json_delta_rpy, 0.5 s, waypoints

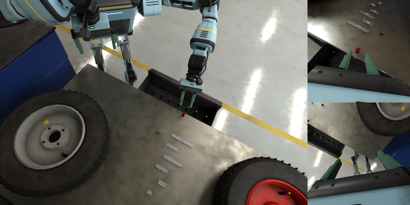R 483 -61 493, 0 0 -100, 0 -100 0, 110. L 672 295 223, 62 -33 -71, -47 -88 0, 40. Camera 1002 -26 974, -44 19 -88, 28 96 7

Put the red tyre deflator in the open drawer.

{"right": {"position": {"x": 0.2, "y": 0.1, "z": -0.1}}, "left": {"position": {"x": 33.2, "y": -14.5, "z": -40.9}, "rotation": {"roll": 0.0, "pitch": 0.0, "yaw": 0.1}}}
